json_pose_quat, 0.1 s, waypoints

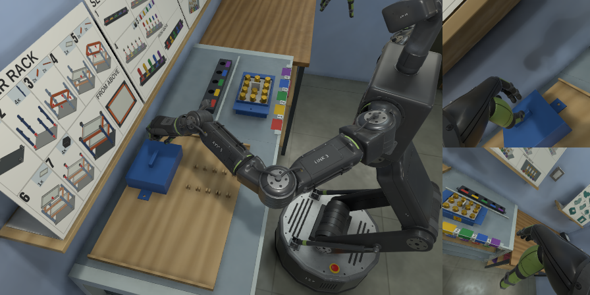R 314 -372 1167, 0 0 -100, 100 0 0, 96, tips 15 -12 123, 21 106 124, 4 106 125, -13 107 122, -28 104 102. L 652 394 972, 31 3 -95, -95 -8 -31, 24, tips 15 -27 124, 24 -66 125, 6 -66 125, -10 -40 66, -21 -39 60. Base. Camera 112 956 1778, 32 -58 -75, -88 -48 0
{"right": {"position": [0.314, -0.372, 1.167], "rotation": [0.000, -0.707, -0.707, 0.000], "gripper": 0.096, "thumb": [0.015, -0.012, 0.123], "index": [0.021, 0.106, 0.124], "middle": [0.004, 0.106, 0.125], "ring": [-0.013, 0.107, 0.122], "little": [-0.028, 0.104, 0.102]}, "left": {"position": [0.652, 0.394, 0.972], "rotation": [0.119, -0.727, 0.669, -0.104], "gripper": 0.024, "thumb": [0.015, -0.027, 0.124], "index": [0.024, -0.066, 0.125], "middle": [0.006, -0.066, 0.125], "ring": [-0.010, -0.040, 0.066], "little": [-0.021, -0.039, 0.060]}, "base": [0.000, 0.000, 0.000]}

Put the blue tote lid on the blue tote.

{"left": {"position": [0.663, 0.429, 0.962], "rotation": [0.129, -0.768, 0.617, -0.111], "index": [0.023, -0.067, 0.125], "middle": [0.006, -0.067, 0.125], "ring": [-0.010, -0.040, 0.065]}}
